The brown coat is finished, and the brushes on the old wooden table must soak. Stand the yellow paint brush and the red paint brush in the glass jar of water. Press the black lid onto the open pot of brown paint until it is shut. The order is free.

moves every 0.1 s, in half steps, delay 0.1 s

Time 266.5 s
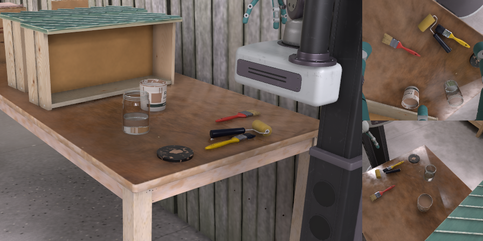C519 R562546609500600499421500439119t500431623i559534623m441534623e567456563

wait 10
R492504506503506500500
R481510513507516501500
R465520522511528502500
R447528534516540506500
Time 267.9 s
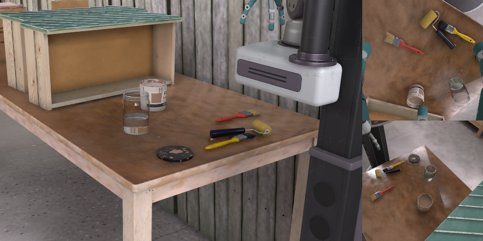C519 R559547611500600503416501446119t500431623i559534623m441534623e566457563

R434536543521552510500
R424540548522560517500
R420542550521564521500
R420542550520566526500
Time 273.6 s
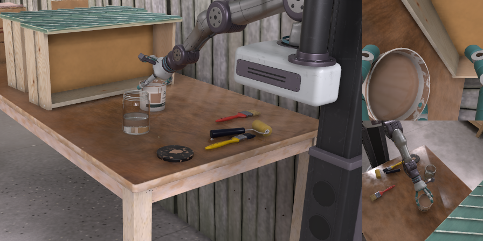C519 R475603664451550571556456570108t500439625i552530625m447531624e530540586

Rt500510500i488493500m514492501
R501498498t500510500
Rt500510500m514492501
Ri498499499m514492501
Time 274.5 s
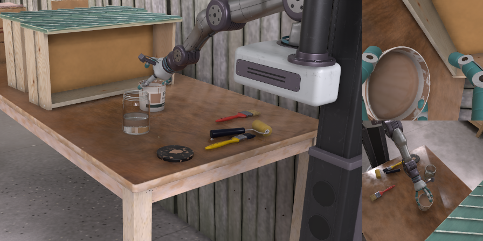C519 R475603663450550571556456570090t500442624i535520626m451528625e530538586

R519498475t500501500i510506499m502498500
R522500472499500502500t500503500i505503499m504497500
R523500470t500505501i501501500m505496501
R525500468t500508501i495497500m509494501
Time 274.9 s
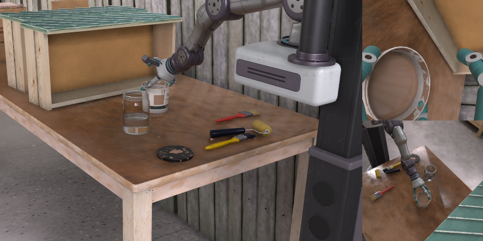C519 R478603659450550571556456570098t500441624i544525626m450529625e529531587

R525500466500500500500t500510502i493496501m511493502
R525500466t500511501i492495500m513492501
R526500467t500514501i490494499m517490500
R526500467t500515500
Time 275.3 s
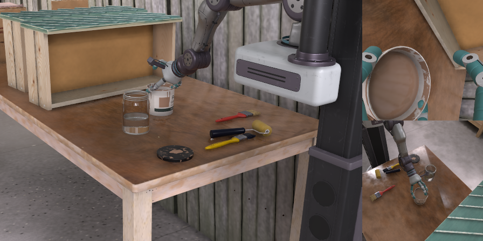C519 R483603651450549571557456570093t500442624i539523626m451528625e529525588

R526500467t500513500i497498499m514491500
R523500467t500509500i505503499m510493500
R523500467t500506501i509505500m507495501
R526502467t500504501i510506500m505496501
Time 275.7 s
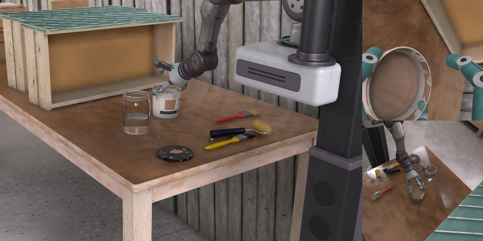C519 R488603645450549571557456570088t500444623i533519625m450529624e529521588

R526502467t500503500i509505499m504497500
R525500468t500503500i507504499m503498500
R523500467t500502500i505503499m503498500
R523500467i504502499m502499500
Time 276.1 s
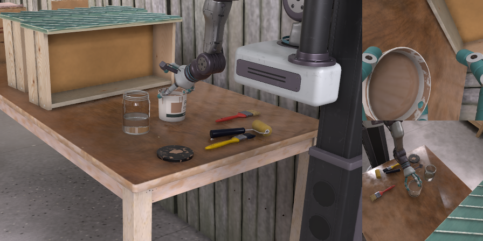C519 R493603638450550571557456570097t500442623i543525624m450529623e529519588

R522502472t500501501
R519502475i502501500
R517500480t500501500
R513498485t500502500
